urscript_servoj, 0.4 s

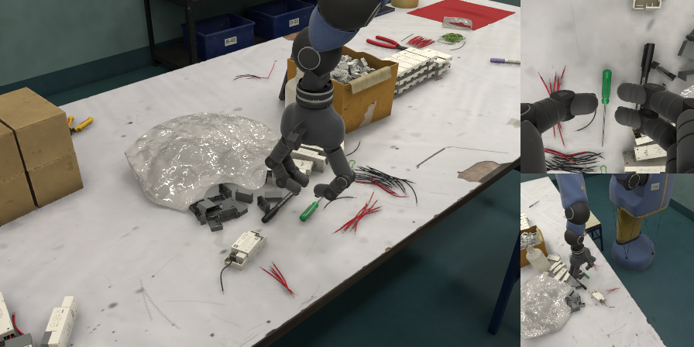R joints -4 138 -38 115 -34 27 -172, 446 -761 53, 0 -1 -100, 28 -96 1, 19, tips 0 -22 158, 15 20 161, -15 20 161. Torso joints 455. Camera 1023 -215 612, -54 -64 -55, -76 65 -1
servoj([-0.0627, 2.4014, -0.6572, 2.0066, -0.5958, 0.4780, -3.0031])
rq_move(223)
set_thumb([0.000, -0.022, 0.158])
set_index([0.015, 0.020, 0.161])
set_middle([-0.015, 0.020, 0.161])
set_torso([0.455])

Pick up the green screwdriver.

servoj([-0.0810, 2.3771, -0.6551, 2.0114, -0.5890, 0.4455, -2.9979])
